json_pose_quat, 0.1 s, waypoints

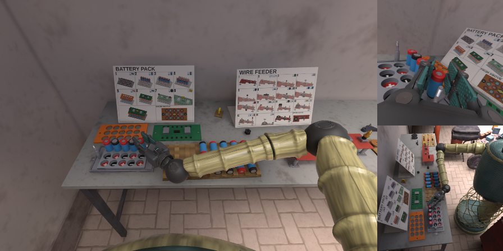R 589 327 96, 53 85 -6, 85 -53 2, 31. Base. Camera 131 17 666, 71 16 -69, 21 -98 0
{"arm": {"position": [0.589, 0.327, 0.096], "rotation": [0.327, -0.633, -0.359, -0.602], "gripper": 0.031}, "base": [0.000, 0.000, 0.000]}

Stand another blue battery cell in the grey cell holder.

{"arm": {"position": [0.591, 0.326, 0.094], "rotation": [0.337, -0.637, -0.351, -0.599], "gripper": 0.020}}
